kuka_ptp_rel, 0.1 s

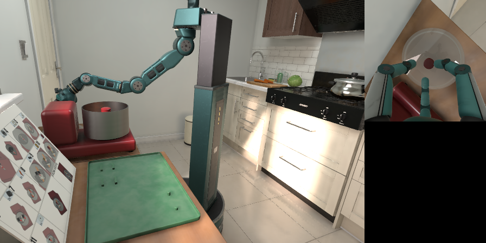R joints -47 44 59 15 -48 156, 517 495 84, 21 23 -95, -41 -86 -30, 45, tips 0 -31 153, 26 15 152, -27 16 152. Torso joints 614. Base. Camera -584 1102 445, 48 -82 -31, -85 -52 4

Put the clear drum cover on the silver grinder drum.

PTP_REL {A1 -0.02, A2 0.08, A3 -2.11, A4 0.58, A5 1.95, A6 -0.83}
GRIP(45.8)
